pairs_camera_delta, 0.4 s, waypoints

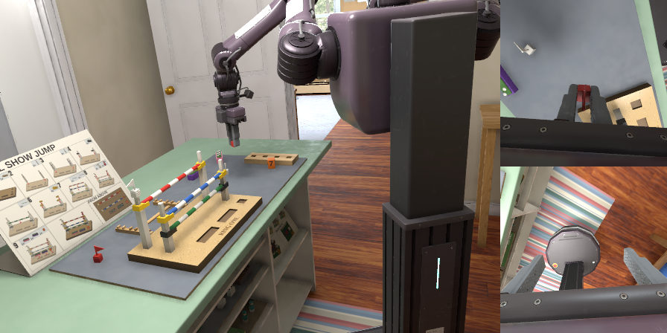R 430 -268 1400, 11 93 34, 98 -16 10, 110. L -53 -82 1386, 11 93 35, 58 22 -78, 17. Base. Camera 1379, -11 -93 -34

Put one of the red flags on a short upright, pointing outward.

R: position x=+0 y=+0 z=+0 rotation rx=+0.1 ry=+0.0 rz=+0.1 | L: position x=-42 y=+1 z=-152 rotation rx=-3.5 ry=-23.9 rz=-8.9 grip=-7 | base forward=+0 left=+0 turn_left=+0.0
